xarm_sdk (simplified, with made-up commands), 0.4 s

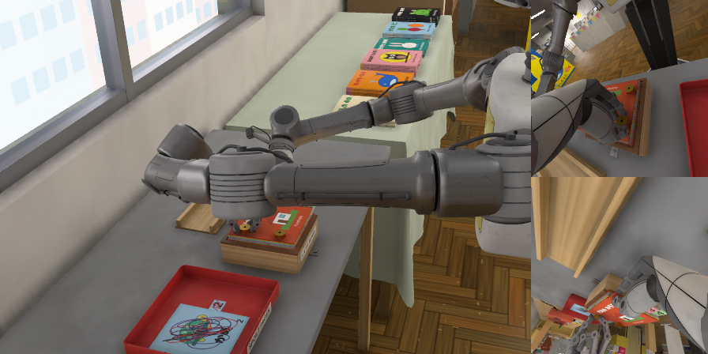R 624 -137 68, -1 100 2, -14 2 -99, 0, tips 18 44 132, 19 57 133, 7 48 68, -11 46 60. L 605 16 86, 0 -1 -100, 81 59 0, 17, tips 16 -33 134, 26 -67 135, 7 -67 134, -11 -44 65. Base. Camera 139 1069 816, 32 -82 -47, -94 -34 -5
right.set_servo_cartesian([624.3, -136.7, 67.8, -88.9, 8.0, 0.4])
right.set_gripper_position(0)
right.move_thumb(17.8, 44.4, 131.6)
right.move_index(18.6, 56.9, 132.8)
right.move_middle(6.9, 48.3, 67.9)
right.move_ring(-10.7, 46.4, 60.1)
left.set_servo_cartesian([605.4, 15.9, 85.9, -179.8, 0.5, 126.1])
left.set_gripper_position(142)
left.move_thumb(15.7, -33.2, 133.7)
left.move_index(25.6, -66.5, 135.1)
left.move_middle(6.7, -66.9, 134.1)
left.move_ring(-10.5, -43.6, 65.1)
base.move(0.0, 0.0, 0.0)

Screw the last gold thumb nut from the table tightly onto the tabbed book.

right.set_servo_cartesian([624.3, -136.5, 68.0, -88.8, 8.0, 0.5])
right.move_thumb(25.8, 75.4, 114.5)
right.move_index(23.1, 32.0, 118.7)
right.move_middle(6.9, 47.8, 68.2)
right.move_ring(-10.7, 45.6, 60.6)
left.set_servo_cartesian([604.5, 14.2, 86.6, -179.9, 0.1, 68.4])
left.set_gripper_position(19)
left.move_thumb(16.8, -48.3, 129.7)
left.move_index(24.7, -58.8, 132.3)
left.move_middle(6.6, -61.7, 132.3)
left.move_ring(-10.6, -45.0, 61.1)
